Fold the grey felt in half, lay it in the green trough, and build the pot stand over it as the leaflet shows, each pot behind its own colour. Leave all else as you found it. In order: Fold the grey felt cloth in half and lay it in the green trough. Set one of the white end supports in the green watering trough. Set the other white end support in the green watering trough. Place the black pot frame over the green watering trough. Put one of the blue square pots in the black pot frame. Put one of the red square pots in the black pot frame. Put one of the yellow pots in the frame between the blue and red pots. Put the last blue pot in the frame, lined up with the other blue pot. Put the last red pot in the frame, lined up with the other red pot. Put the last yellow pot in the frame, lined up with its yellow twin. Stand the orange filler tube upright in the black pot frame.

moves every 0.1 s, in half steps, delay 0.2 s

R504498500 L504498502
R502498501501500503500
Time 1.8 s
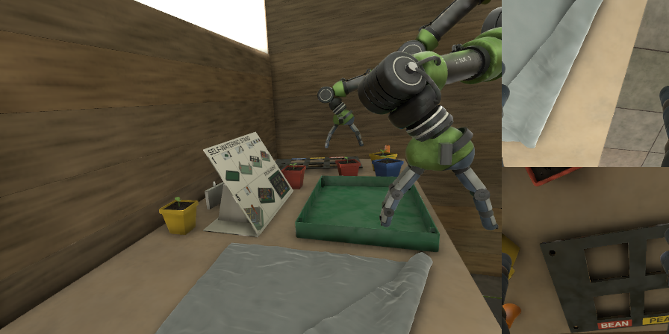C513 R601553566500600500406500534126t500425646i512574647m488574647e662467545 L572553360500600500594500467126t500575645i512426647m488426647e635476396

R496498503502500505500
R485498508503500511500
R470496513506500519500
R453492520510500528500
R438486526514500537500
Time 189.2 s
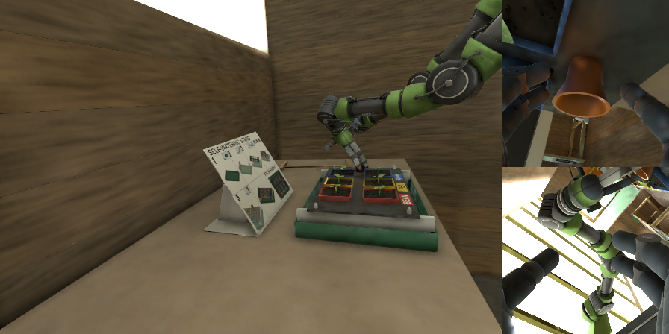C513 R602527554466506406570568479044t500469645i512530646m488530646e675496537 L594561499546588488513506599062t500541646i512461647m488461647e625499425

L499442493
L496422482500496500500
L492408468500494500500
L488396455500492500500
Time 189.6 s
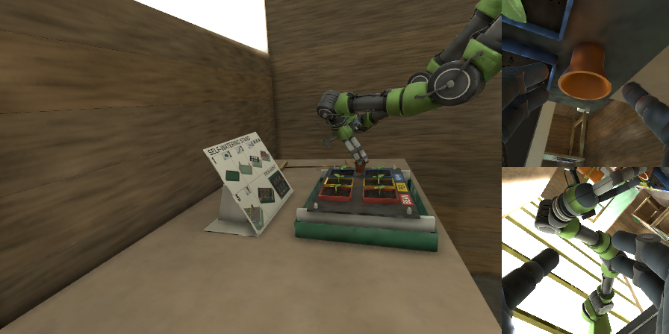C513 R602527554466506406570568479044t500469645i512530646m488530646e675496537 L593554499546588489513506599063t500541646i512461647m488461647e625500424

L486392447500492500500
L485394444500492500500
L486402447498492499500
L490418456498494499500
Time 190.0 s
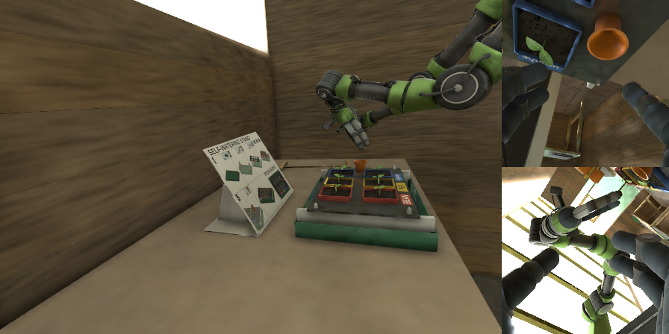C513 R602527554466506406570568479044t500469645i512530646m488530646e675496537 L592539493546588491509506599063t500541646i512460647m488461647e626502420

L491434466498494499500
L495456475
L496472482
hold
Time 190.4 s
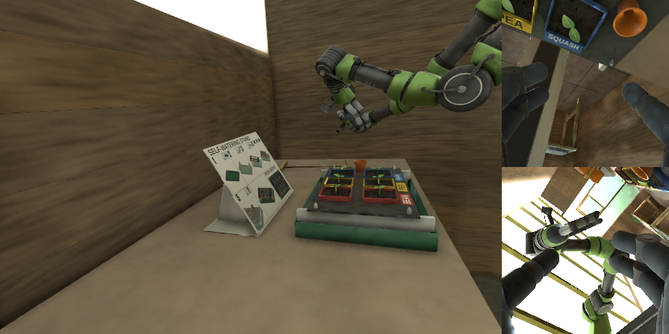C513 R602527554466506406570568479044t500469645i512530646m488530646e675496537 L589524485546588493504506600063t500541646i512460647m488461647e624502418

hold
hold
hold
hold
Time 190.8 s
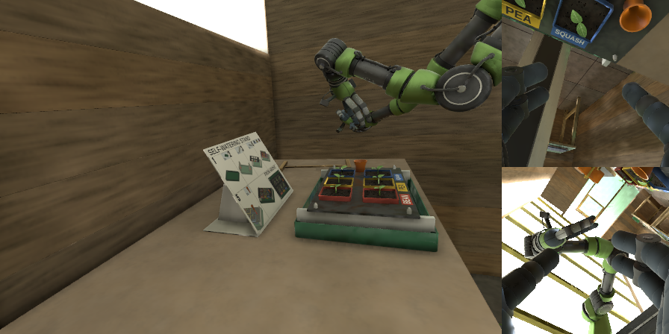C513 R602527554466506406570568479044t500469645i512530646m488530646e675496537 L589521483547588493503507600063t500541646i512460647m488461647e624502417

hold
hold
hold
hold
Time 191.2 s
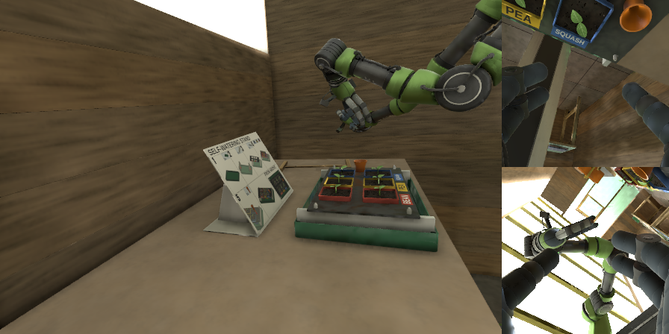C513 R602527554466506406570568479044t500469645i512530646m488530646e675496537 L589521483547588492504507600063t500541646i512460647m488461647e624502417

hold
hold
hold
hold
